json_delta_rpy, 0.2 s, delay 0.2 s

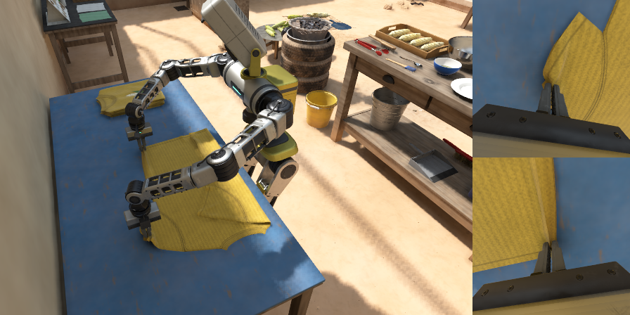R 490 -245 820, 1 0 -100, 100 1 1, 5. L 590 255 829, 2 0 -100, -100 -1 -2, 4. Base. Camera 605 1036 1795, -32 -69 -65, -90 43 0

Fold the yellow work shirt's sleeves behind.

{"right": {"position": {"x": -2.1, "y": 0.0, "z": 6.9}, "rotation": {"roll": -0.1, "pitch": -0.3, "yaw": 0.0}, "grip": 0.06}, "left": {"position": {"x": -6.5, "y": 0.2, "z": 17.2}, "rotation": {"roll": -0.1, "pitch": -0.5, "yaw": 0.0}, "grip": 0.05}}
